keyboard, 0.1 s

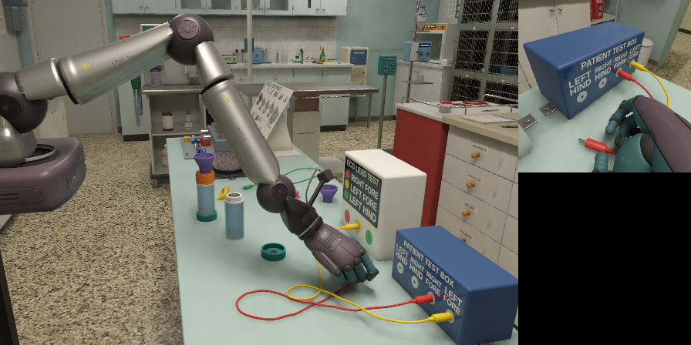R 200 466 766, 43 84 32, 60 0 -80, 14, tips 17 27 107, 17 68 108, 6 44 74, -10 40 66, -21 39 59. Base. Camera 486, 0 31 95, 100 0 0

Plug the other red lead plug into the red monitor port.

> d2 f5 w1 x1 thumb 0 1 0 index 0 -1 0
